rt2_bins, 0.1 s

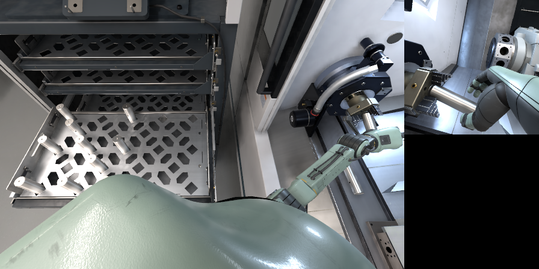R 888 -168 157, 66 -2 -75, 53 -70 48, 53, tips 19 20 149, 31 92 150, 8 93 150, -13 48 80. Base. Head 45 57. Camera 79 49 811, 38 38 -84, 71 -71 0

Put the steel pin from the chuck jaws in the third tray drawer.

0 135 132 126 128 128 128 138 128 129 128 128 127 128 128 127 128 128 128 128 128 128 128 128 128
